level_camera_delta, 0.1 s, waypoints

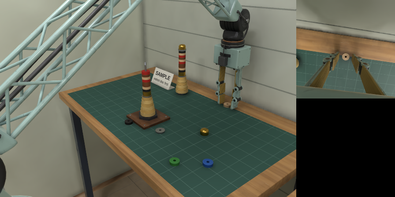R 319 517 1061, 0 100 0, 58 0 -81, 57. Camera 1343, -2 42 91, 100 4 0

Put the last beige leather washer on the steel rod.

R500500500500500500462
